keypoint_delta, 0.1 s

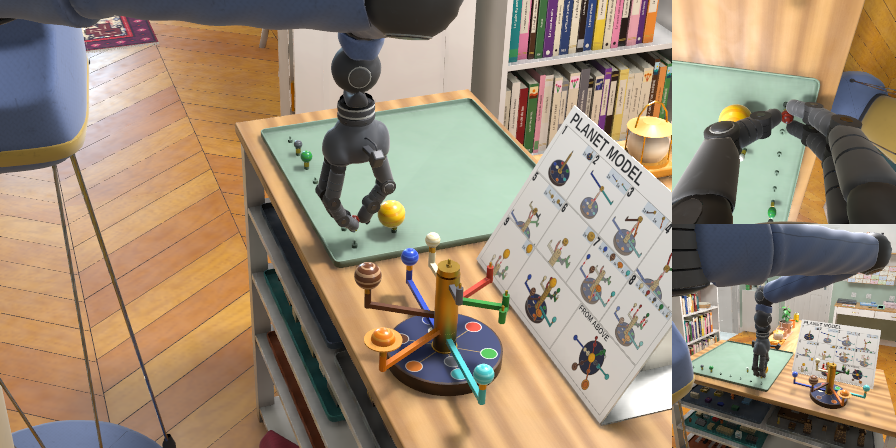R 27 978 1585, 0 100 0, -93 0 -36, 5, tips 0 -14 176, 15 12 178, -15 14 178. Base. Camera 1047, 0 53 85, 100 1 0

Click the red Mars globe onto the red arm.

R501498500494500499504499502t500509496i500494498m500493498 B500500500
